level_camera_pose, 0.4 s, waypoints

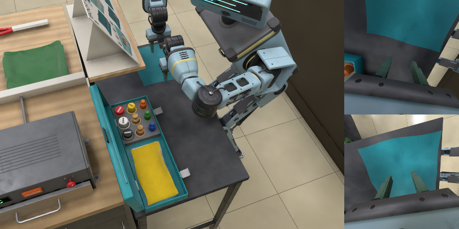R -14 1207 1207, 0 100 0, 93 0 36, 51. L 53 1205 1021, 0 100 0, 94 0 35, 51. Base. Camera 1278, 4 83 56, 100 -5 0
R496802552500600500593500536051 L513801505500600500594500535051 B500500500

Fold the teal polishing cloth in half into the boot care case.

B500462500
